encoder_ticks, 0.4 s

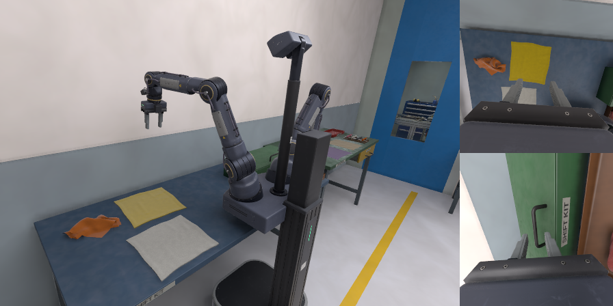R joints -40 -10 -125 141 79 47 -72, 249 -423 993, 82 -1 -57, -57 0 -82, 34. L joints -16 18 -34 65 -7 86 -17, 489 378 1232, 14 0 -99, 0 -100 0, 56. Torso joints 570. Base. Camera -594 947 1523, 66 -68 -33, -70 -71 6
1593,1930,623,3647,2949,2582,1223,34,1871,2253,1665,2791,1969,3030,1849,56,570,0,0,2048

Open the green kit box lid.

1509,1833,651,3640,3046,2452,1148,30,1871,2253,1665,2791,1969,3030,1849,56,570,0,0,2048
